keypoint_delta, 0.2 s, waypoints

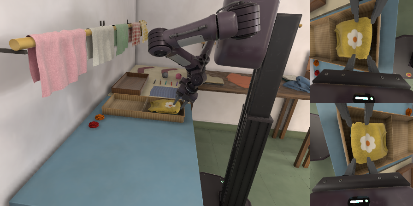R 184 462 1151, -47 87 -14, -88 -44 17, 33. L 161 461 1037, -38 88 30, 88 44 -18, 36. Base. Camera 547, 2 40 91, 100 -6 0

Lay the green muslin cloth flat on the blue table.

R497487505505501496504503496 L497487495508503501499501502 B500500500
